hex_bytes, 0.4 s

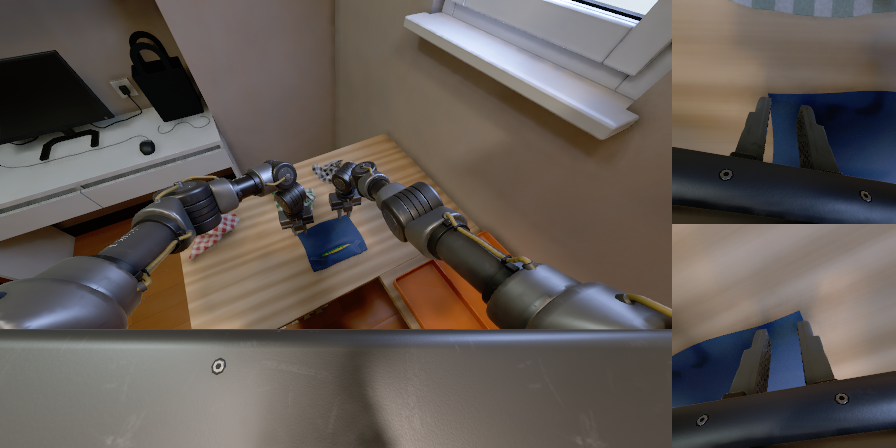R 32 733 502, 0 100 0, 97 0 25, 26. L -135 733 424, 0 100 0, 97 0 26, 25. Base. Head 0 58. Camera 759, 0 85 53, 100 0 0

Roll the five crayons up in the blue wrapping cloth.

82980482D8027FE5F7C3D8357FE81E7FE8005E7C55800800800800800
